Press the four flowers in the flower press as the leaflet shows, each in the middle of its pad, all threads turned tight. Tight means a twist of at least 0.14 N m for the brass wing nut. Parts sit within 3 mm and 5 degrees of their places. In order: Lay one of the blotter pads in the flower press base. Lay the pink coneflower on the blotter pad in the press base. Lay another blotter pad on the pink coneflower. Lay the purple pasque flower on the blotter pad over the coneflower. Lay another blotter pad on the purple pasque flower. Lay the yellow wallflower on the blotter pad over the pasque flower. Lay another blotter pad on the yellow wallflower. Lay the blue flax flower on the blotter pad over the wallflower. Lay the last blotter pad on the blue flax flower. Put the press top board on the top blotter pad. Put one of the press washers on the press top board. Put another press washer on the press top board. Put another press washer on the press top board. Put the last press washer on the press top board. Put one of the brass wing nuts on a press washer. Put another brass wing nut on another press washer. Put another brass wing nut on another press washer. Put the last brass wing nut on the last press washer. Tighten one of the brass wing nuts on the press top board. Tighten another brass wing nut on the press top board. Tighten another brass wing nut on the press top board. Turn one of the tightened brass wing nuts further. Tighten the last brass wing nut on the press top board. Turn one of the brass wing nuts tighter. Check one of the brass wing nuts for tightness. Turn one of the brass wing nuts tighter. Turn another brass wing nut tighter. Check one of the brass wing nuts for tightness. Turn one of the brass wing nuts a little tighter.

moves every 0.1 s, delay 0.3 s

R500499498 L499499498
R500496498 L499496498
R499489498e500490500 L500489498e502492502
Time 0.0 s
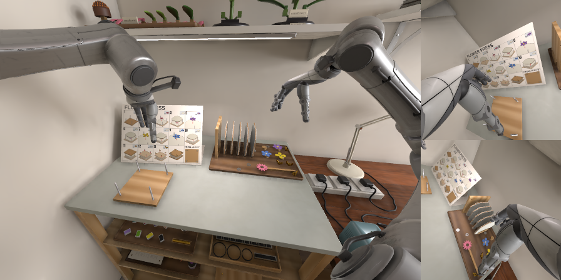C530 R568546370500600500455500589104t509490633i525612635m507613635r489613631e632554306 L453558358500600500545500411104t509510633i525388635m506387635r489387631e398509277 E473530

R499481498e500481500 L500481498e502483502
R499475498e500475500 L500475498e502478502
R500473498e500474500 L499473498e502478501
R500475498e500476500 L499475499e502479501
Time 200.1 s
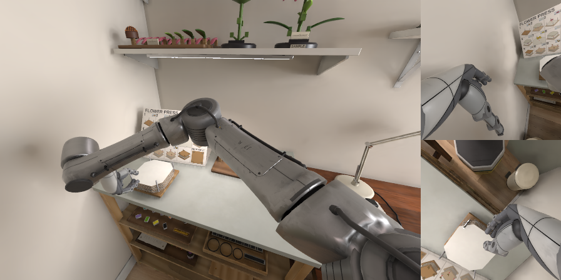C530 R425610357523551583486586451016t516534634i526566635m507566635r489544571e498541338 L372545312500600500545500411104t509510633i525388635m506387635r489387631e357518210 E473530

hold
hold
R505495502500502501500t500499500i500502500m500503500
R510490506500504503500t499496500i500505500m500506500
R518483513499506507500i500505500
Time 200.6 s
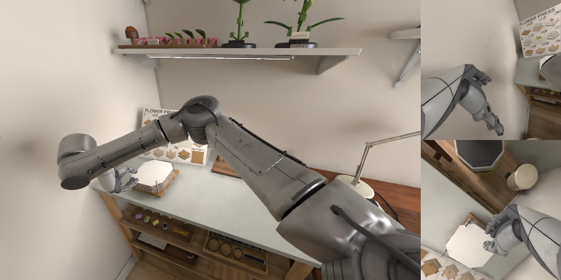C530 R425608356523551583486586450016t516534634i526566635m507566635r489544571e498540338 L372546312500600500545500411104t509510633i525388635m506387635r489387631e357518210 E473530

R526478518498509510500
R534474524497512513500
R539473527497513514500e550486518
R541474528497513514500
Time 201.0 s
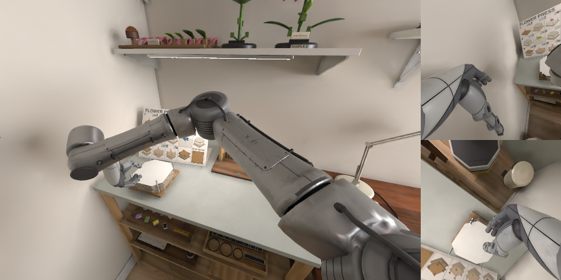C530 R430603360525554581477584451024t515531634i526571635m507572635r489544571e503537341 L372546312500600500545500411104t509510633i525388635m506387635r489387631e357518210 E473530

R541475528497514514500
R542478529497514514500
R542480529497514514500
R544482529497514513500
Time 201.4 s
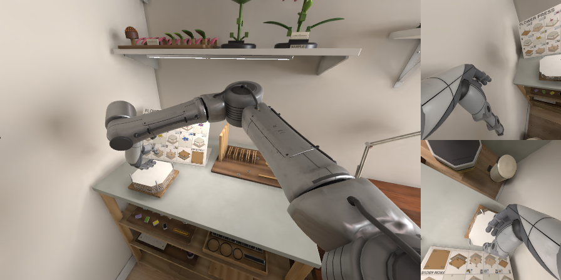C530 R445593371527562573452575454025t515530634i526572635m507572635r489544571e524532348 L372546312500600500545500411104t509510633i525388635m506387635r489387631e356518210 E473530

R544483530497513513500
R543485530497513514500e549500497
R543486530498514514500
R543488530497514514500
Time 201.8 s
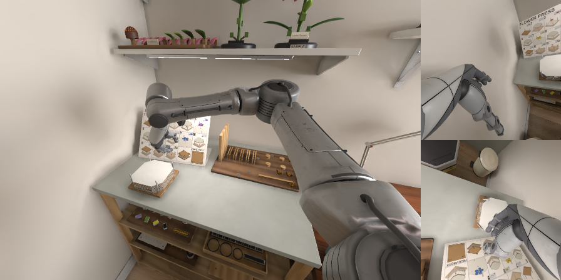C530 R463585383528571565430561463025t515530634i526572635m507572635r489544571e548531351 L372546312500600500545500411104t509510633i525388635m506387635r489387631e356518210 E473530

R543490530497513514500
R543492531497513514500
R542493531497513513500
R542495531497514513500e532506489
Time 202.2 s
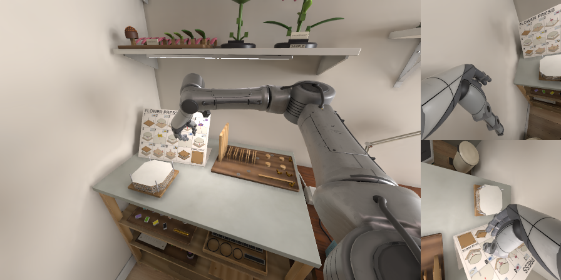C530 R480580396524579556413543477025t515530634i526572635m507572635r489544571e569531349 L372546312500600500545500411104t509510633i525388635m506387635r489387631e356518210 E473530

R540497531497514514500e528504489
R539500532497514514500
R538502533497513514500
R536507533497513513500
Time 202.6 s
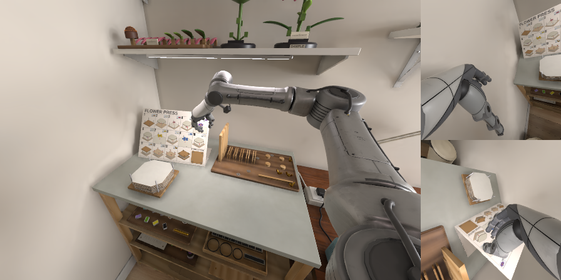C530 R497578409518586548403523494025t515530634i526572635m507572635r489544571e585534344 L372546312500600500545500411104t509510633i525388635m506387635r489387631e356518210 E473530

R533510534498513513500
R527513532498513512500
R522515529498512511500
R515515523498509509500
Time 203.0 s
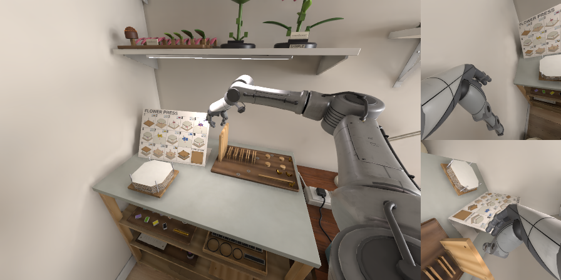C530 R512581423509591541401504512025t515530634i526572635m507572635r489544571e595537340 L372546312500600500545500411104t509510633i525388635m506387635r489387631e356518210 E473530

R509512517499507507500e496508503
R504508510500505505500
R502505505
R501502501500501501500
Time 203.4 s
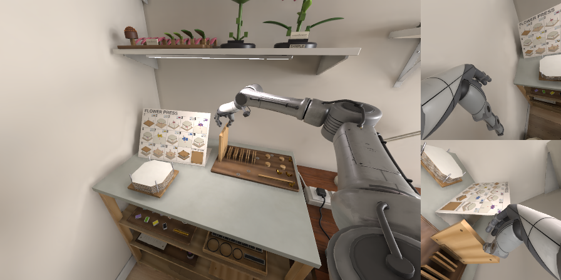C530 R520587435500593536404489528025t515530634i526572635m507572635r489544571e596543340 L372546312500600500545500411104t509510633i525388635m506387635r489387631e356518210 E473530

hold
hold
hold
hold
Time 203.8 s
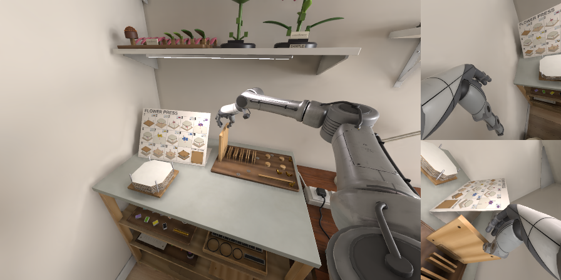C530 R521589437498593536406486531025t515530634i526572635m507572635r489544571e596544341 L372546312500600500545500411104t509510633i525388635m506387635r489387631e356518210 E473530

hold
hold
R498499498
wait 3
R500500499
R501503499501500500500
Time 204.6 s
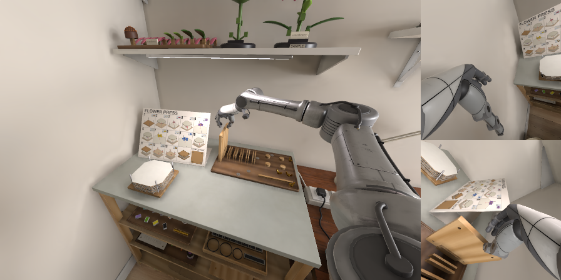C530 R520589437498593536406486531025t515530634i526572635m507572635r489544571e596544341 L372546312500600500545500411104t509510633i525388635m506387635r489387631e356518210 E473530

R501507498
R500511498
R499512498
R500511499
R501508499
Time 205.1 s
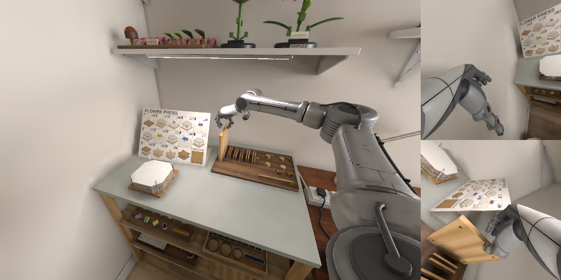C530 R521591437498593537406486531025t515530634i526572635m507572635r489544571e596545341 L372546312500600500545500411104t509510633i525388635m506387635r489387631e356518210 E473530

R500505499
hold
hold
hold
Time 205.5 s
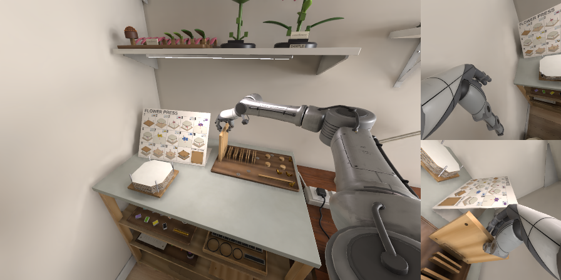C530 R521596437498593537406486531025t515530634i526572635m507572635r489544571e596547341 L372546312500600500545500411104t509510633i525388635m506387635r489387631e356518210 E473530

Rt501504500i500497500m500497500
Rt501505500i500496500m500496500
Rt501505500i500496500m500496500
Rt501504500i500495500m500496500
R500499498t501504500i500495500m500496500
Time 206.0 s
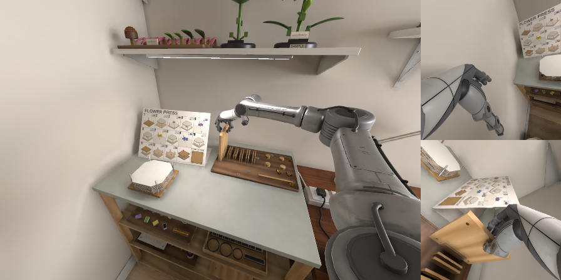C530 R520597437498593537406486531022t515532634i526570635m507571635r489544571e596547341 L372546312500600500545500411104t509510633i525388635m506387635r489387631e356518210 E473530

Ri500495500m500496500
Rt500499500i500495500m500495500
Rt500505498i499498499m500498499
Rt502517494i498493497m500494497r500500498
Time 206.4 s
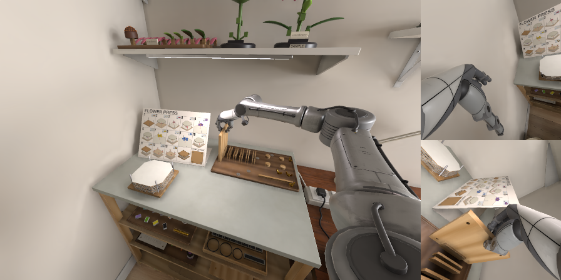C530 R520597437498593537406486531013t516536634i526565635m507566635r489544571e596547341 L372546312500600500545500411104t509510633i525388635m506387635r489387631e356518210 E473530

Rt503529488i498489495m499491494r500500497
Rt503531487i498486495m499488494
Rt503529488r500500497
R500497498t503528488m500487494r500500497
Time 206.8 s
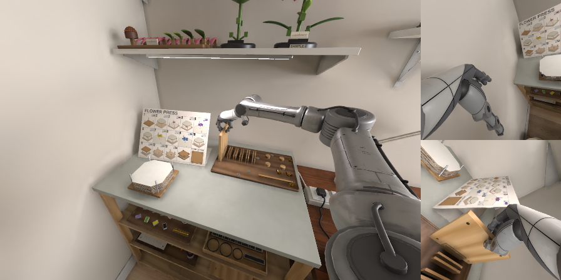C530 R520597437498593537406486531010t516538634i525563635m507564635r489544570e596547341 L372546312500600500545500411104t509510633i525388635m506387635r489387631e356518210 E473530

R500495499t503528488i497486494r500500497
R500490499t503528488r500501497
R500484499t503528488r500501497
R501479498t503528488r500501497
R503475496t503528488r500501497
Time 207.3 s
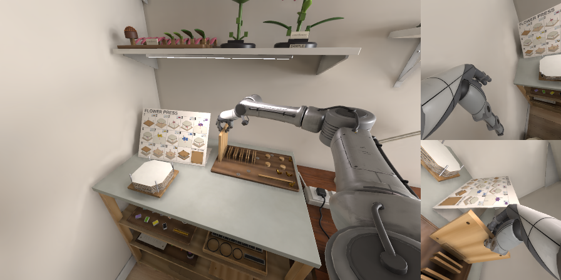C530 R520597437498593536406486531008t517539634i526563635m507564635r489544566e596547341 L372546312500600500545500411104t509510633i525388635m506387635r489387631e356518210 E473530

R506474496t503528488
R509475495t503528488r500501498
R510479495t503528488r500501499e503489496
R508485496t503528488e501492498
